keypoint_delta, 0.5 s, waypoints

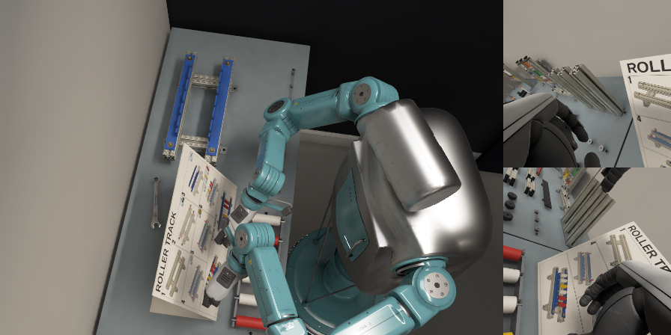R 13 1420 447, -6 100 -4, -75 -7 -66, 37, tips 15 21 124, 21 73 125, 4 73 125. L -21 1316 274, 0 100 0, 60 0 80, 9, tips 18 -30 106, 18 -64 108, 6 -44 74. Base. Camera 2365, 4 91 42, 100 -4 0

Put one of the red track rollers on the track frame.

R537578329479503503538495459t500499500i500500500 L500500500502500503497500496t500500500i500500500m500500500 B500500500
